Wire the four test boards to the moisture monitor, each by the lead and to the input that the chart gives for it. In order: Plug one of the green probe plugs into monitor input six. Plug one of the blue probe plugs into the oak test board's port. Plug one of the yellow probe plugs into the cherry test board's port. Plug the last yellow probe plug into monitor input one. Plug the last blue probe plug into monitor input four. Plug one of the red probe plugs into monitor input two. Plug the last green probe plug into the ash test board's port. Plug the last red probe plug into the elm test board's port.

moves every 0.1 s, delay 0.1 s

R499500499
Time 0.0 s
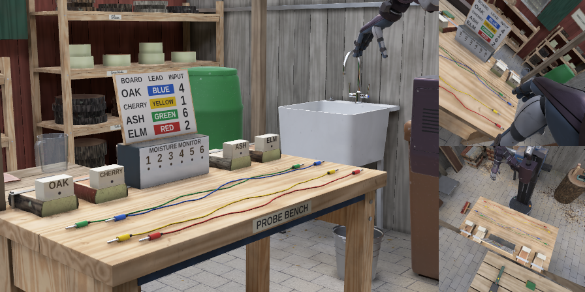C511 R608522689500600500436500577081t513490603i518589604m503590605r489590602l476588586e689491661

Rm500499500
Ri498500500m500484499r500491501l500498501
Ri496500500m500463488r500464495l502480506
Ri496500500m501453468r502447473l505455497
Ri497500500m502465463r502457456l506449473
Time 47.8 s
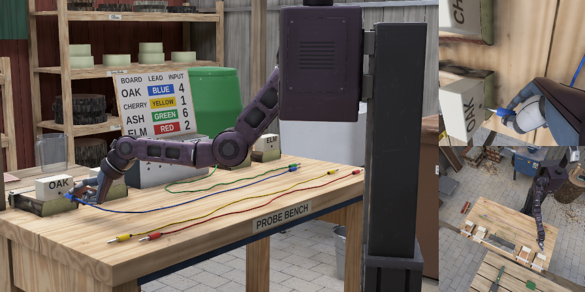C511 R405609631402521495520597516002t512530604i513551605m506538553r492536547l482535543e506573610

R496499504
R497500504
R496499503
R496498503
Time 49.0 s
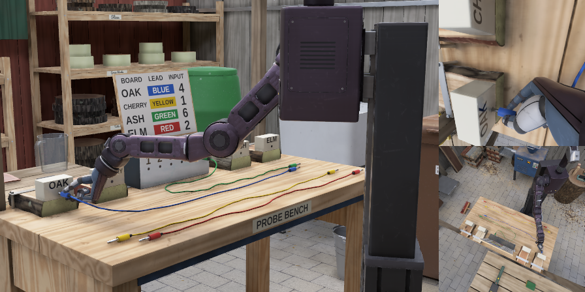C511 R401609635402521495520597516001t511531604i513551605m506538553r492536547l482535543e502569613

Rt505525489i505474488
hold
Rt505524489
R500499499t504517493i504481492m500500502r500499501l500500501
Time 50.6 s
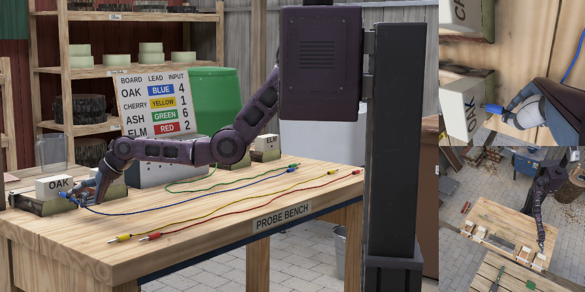C511 R404609630402521495520597516000t513533605i513551605m506536562r492534556l482533550e506573610

R497499502t500504498i500496499
R496500504t502512495i502487496m500500498r500500498l500500498
R495500505t502512495m500500497l501500498
R495499505t503514494i503486495r500500497
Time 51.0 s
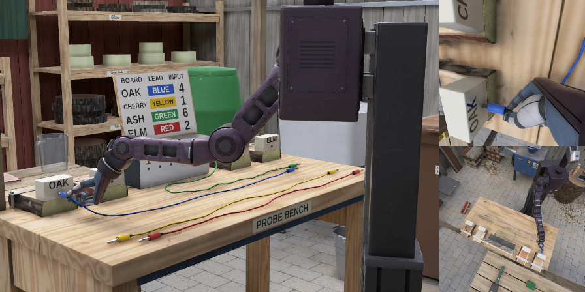C511 R403610631403522495521597516000t511536604i513549605m506536560r492534554l482533549e504571611

R494499506t504516493i503485494m500500497l501500498
R493499507t504518492i503482493r500500498
R491498509t505519491i503480491m500500497r500500498l500500498
R490498511t505521490i504478490r500500498l500500498
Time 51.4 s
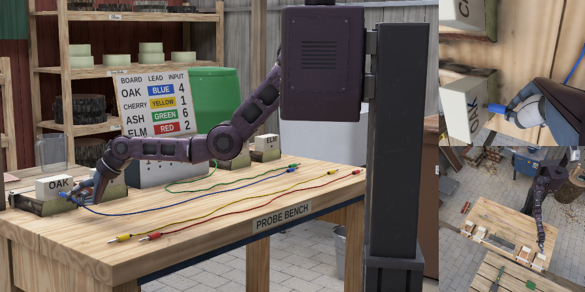C511 R402610631403522494521597515000t510537603i514548605m506536558r492534552l483533547e503570612

R489498512t506522489i505478489m500500497r500500498
R489498514r500500498l500500498
R488497515i504480490m500500498r500500498
R489497515
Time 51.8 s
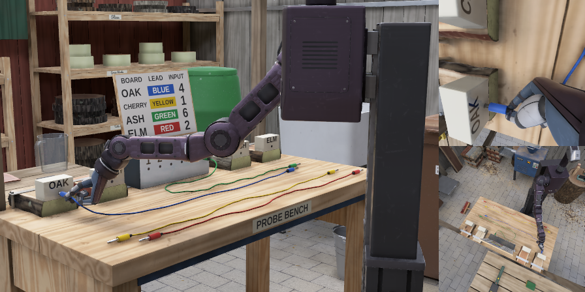C511 R401610631403523494522596515000t509539603i514546604m506537554r492533549l482533545e501568613

hold
Rm500501499r499501499l500501499
hold
Rt510515493
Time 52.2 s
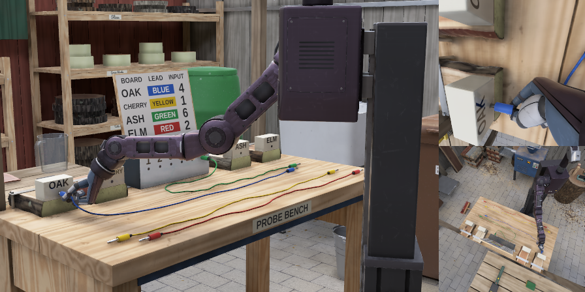C511 R399610633403522494521597515000t505543600i514544604m506538553r492534548l482534544e500567613

Rr500501499
R500498505t509508497i502487494m500500501r500500501l500500501
R501499500t508493502i500500499m500499503r500500503l500500503
R501500499t508482504i499510501m500498506r500499506l500499506
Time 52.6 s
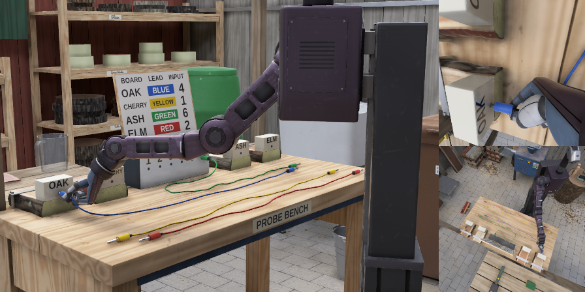C511 R399610632403522495521597515000t505543600i514544604m506538554r492534548l482534544e500567613

R502499500t508480504i499512502m500499507r500499506
R506498499t508482503i498512502
R511497495t503500501i500499501m499500504r500500503
R514497493t500506500
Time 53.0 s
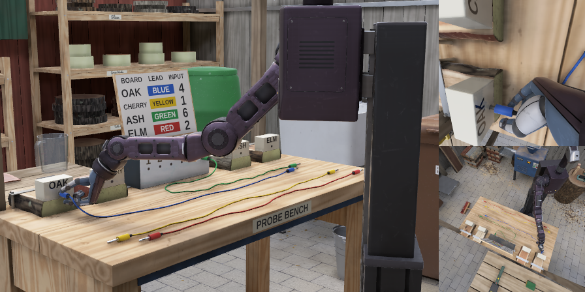C511 R400610633402522495521597516012t514522605i513556605m506536561r492533555l482533549e501568612

R514497493t499508500i501494500
R510498495t499506500i501494500
Rt499505500i500494500
R501499499t500505500i500494500
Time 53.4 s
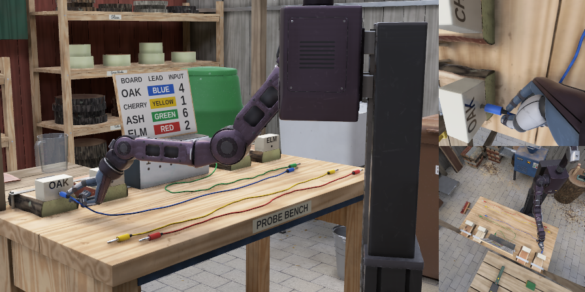C511 R404609631402522495520597516000t513530605i514549606m505536563r492533556l482533550e506573610

R499499500t500506499i501493499
R498499501r500500499
R496499503t502515494i503483493m500500498r500500498l501500499
R495499504t503524489i504474488m501500497r500500497l501500498
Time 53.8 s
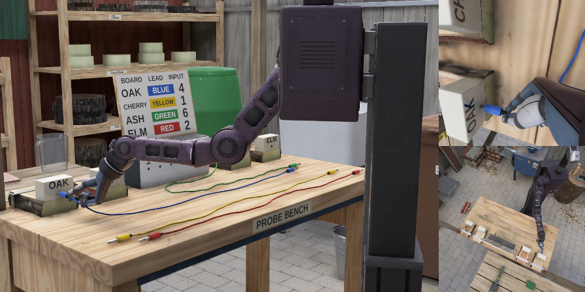C511 R404609631403522495521597516000t512533605i514547606m505536562r492533555l482533549e506573610

R494499505t504527487i505471485
R492499506m500500497r500500497l500500498
R491499508m500500497l500500498
R490499509r500500498
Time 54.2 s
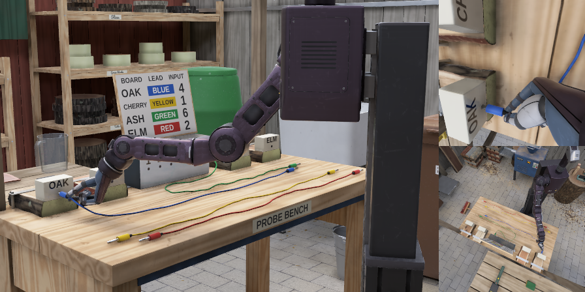C511 R404610631403522494521597516000t509535604i514547606m505536559r492533552l482533547e505572611

R489499509m500500497r500500498l500501498
R488499508r500500498
R486499510
R484499511m500500498r500501498l500501498
